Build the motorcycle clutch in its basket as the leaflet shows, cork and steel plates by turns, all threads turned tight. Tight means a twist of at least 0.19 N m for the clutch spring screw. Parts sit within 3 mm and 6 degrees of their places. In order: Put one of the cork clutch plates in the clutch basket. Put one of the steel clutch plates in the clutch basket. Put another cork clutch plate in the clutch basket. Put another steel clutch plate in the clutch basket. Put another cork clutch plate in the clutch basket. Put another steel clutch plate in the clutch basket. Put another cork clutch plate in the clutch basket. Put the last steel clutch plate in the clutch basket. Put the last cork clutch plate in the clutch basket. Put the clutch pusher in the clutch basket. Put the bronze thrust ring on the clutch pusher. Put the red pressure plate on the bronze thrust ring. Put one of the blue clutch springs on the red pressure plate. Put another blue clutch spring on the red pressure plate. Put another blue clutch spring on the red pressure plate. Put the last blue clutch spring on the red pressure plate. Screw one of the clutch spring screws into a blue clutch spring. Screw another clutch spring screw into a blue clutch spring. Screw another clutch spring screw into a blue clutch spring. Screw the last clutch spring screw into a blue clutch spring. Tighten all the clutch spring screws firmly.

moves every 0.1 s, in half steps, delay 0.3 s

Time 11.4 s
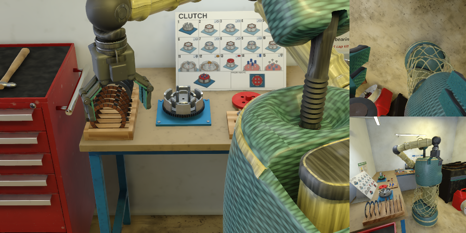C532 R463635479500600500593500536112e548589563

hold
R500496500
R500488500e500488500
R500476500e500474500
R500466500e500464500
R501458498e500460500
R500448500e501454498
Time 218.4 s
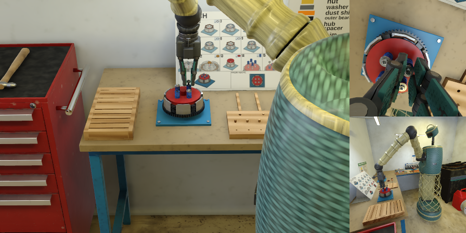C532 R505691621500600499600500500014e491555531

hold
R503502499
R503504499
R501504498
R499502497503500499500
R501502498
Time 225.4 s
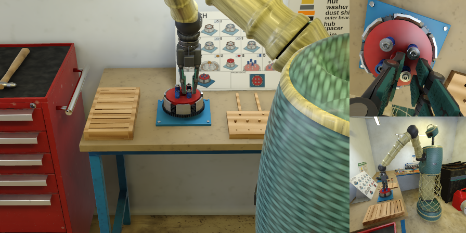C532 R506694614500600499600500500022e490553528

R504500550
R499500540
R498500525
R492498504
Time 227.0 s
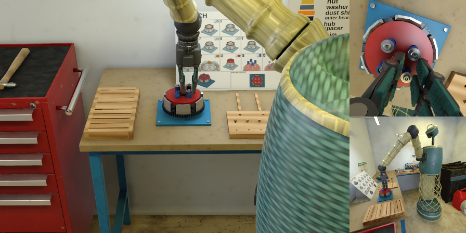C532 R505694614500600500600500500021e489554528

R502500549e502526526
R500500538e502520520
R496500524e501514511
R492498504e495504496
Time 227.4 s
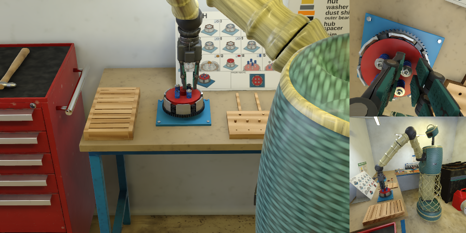C532 R506694622500600499600500500022e491557533

R487498483
R490498465
R495498452
R495498446
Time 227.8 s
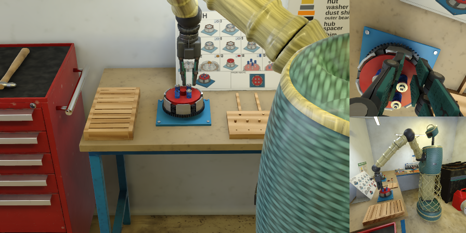C532 R505695628500600499600500499021e491560536

R492496447e490480467
R497496457
R501496473
R506498494
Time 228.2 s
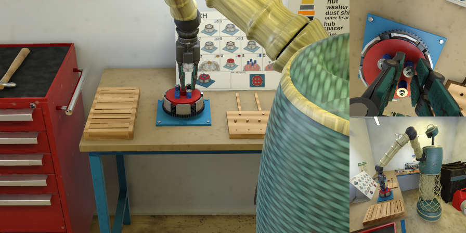C532 R505695620500600500600500500022e490556531

R513500513
R511500531
R506500544
R506500552e503526528
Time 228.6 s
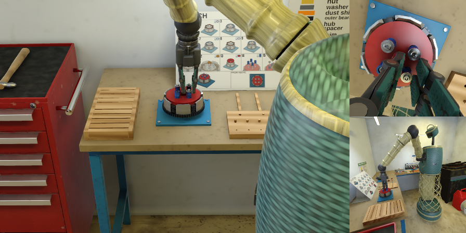C532 R505694614500600500600500500021e489554528

R504500550
R499500540
R496500524
R491498503
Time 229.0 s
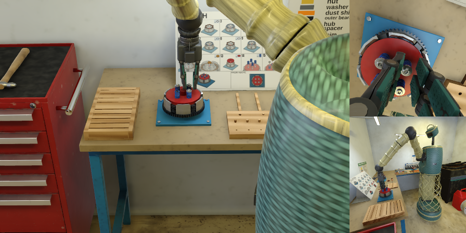C532 R506694622500600499600500500022e491557533

R486498485
R490496465
R493496451
R494498443e488480466
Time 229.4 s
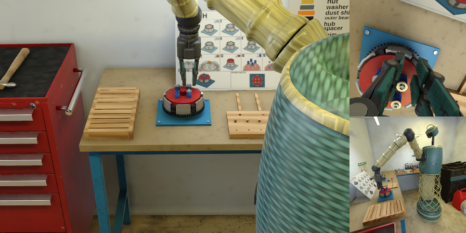C532 R505695628500600499600500499021e492560536

R493498445
R499498453
R502498467
R502498482
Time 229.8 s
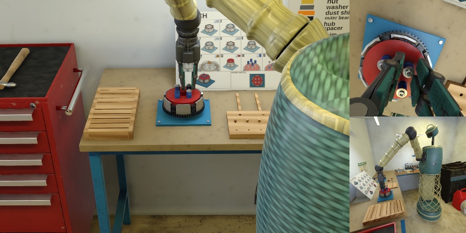C532 R505694620500600500600500500022e490556531

R504498495
R503500499
hold
hold
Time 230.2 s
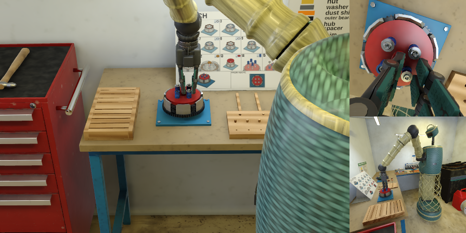C532 R505694613500600500600500500021e489553527

hold
R501498498
hold
R501498498
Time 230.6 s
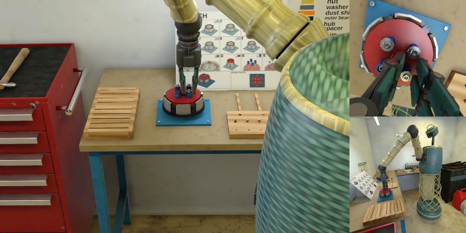C532 R505694613500600500600500500021e490553528

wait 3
R501474498
R506452496
R534456482e513466481
R563472468500500500504e522462491
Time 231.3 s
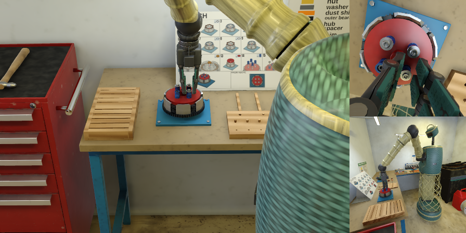C532 R505694613500600500600500499021e490553528

R578488461e535458503
R588500458500500500500e543460510
R590504456e546464515
R589504454e549464518
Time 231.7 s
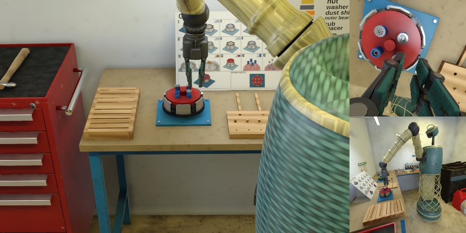C532 R511687610500600500600500499021e493545524

R589504454e552466521
R591508454e557470525
R590508456e562470529
R589510456e568472531
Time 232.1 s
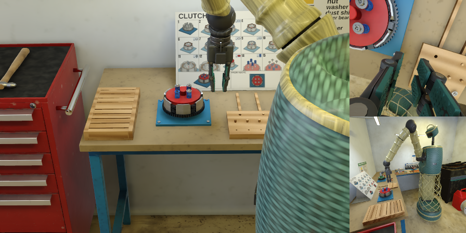C532 R532686600499600500600501500025e504536528

R589512454e573474533
R587514455e580478537
R582528458e591486549
R573546463e604502562
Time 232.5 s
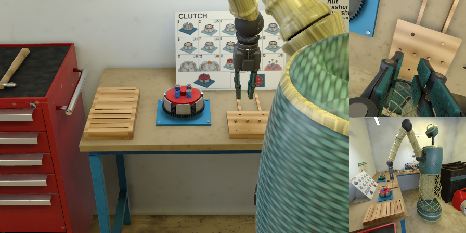C532 R550688592499600500600501500025e519529534

R550562477e599520569
R525570489e587532569
R508560494e567534558
R501542496e547528541
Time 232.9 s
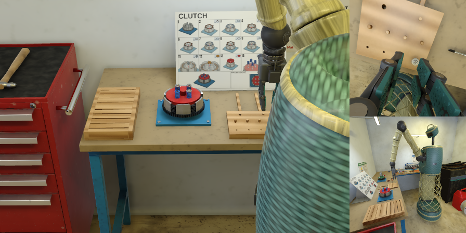C532 R570695581499600500600501500025e541526546

R499520497e525514521
Re509504505
Re501498498
Re498500499
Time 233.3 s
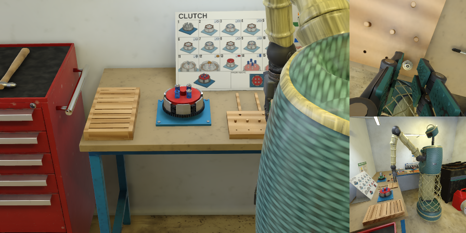C532 R574708580500600499600500500025e557533559

Re500500500
Re502500501
Re500500500
R501500498
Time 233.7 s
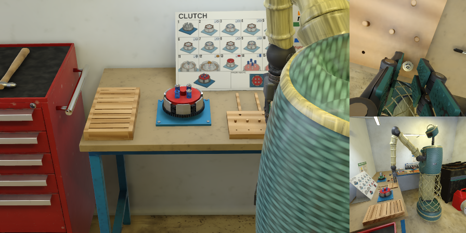C532 R573709580500600500600500500025e558533559

R499508497
R498516499
R500520500502500501500
R501518498
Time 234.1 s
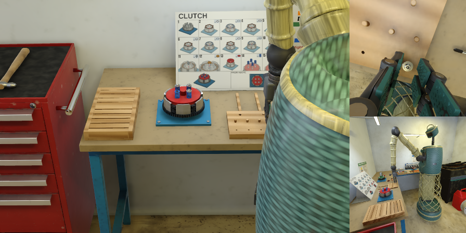C532 R574709580500600500600500500025e558534559

R501510498
hold
hold
R501498498500500500475
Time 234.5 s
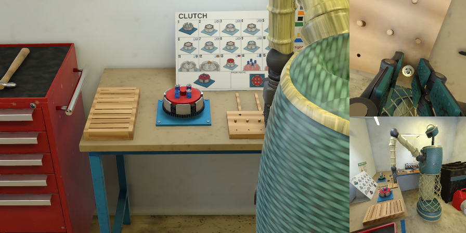C532 R573713580499600500600501500025e565536563

hold
hold
hold
R501494498
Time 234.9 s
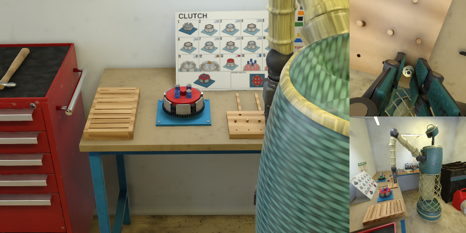C532 R573713580499600500600501500015e566536563

R501472498
R498448499
R482428504
R463418511e372460417
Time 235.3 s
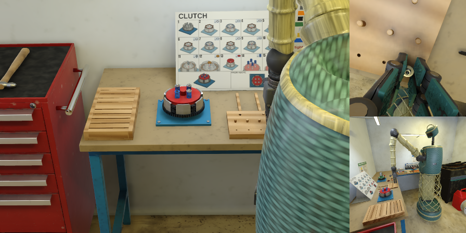C532 R573712580499600500600501500014e566536563

R446416516503500499500e366470409
R436420523e375480408
R425434530502500501500e386494418
R416454537e401508431
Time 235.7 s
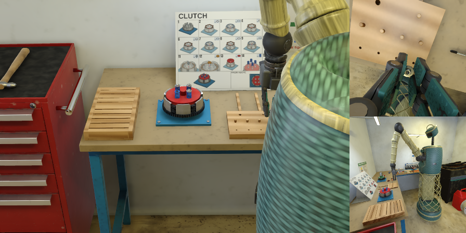C532 R568697582500600501600500500014e546527549

R409476539e414522448
R405488540e424530462
R401494539e432534471
R401498537499500502500e439536475
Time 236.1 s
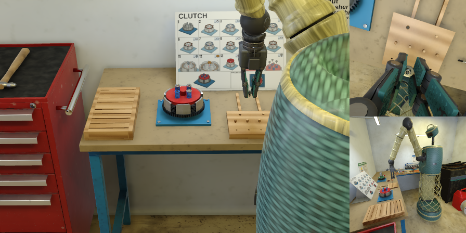C532 R551684589500600502600500499014e520525530

R403500539e444538479
R402500541499500502500
R401500539
R403500537500500500500e456540485
